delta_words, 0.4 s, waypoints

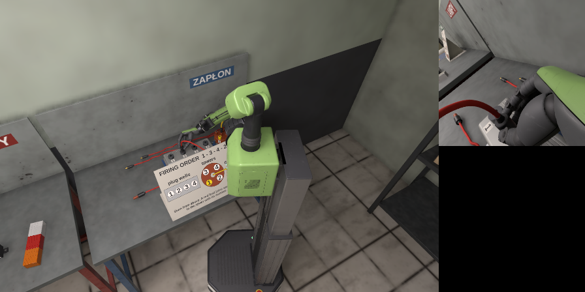R -229 1218 1083, -33 49 -81, -91 7 42, 14, tips 17 31 124, 25 60 126, 6 60 125, -10 43 56. Base. Camera 1348, -1 75 67, 100 1 0

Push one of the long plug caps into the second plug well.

R down 5 away 1 cw 2 close 14t504539481i496479491m499483492r500500500 B500500500
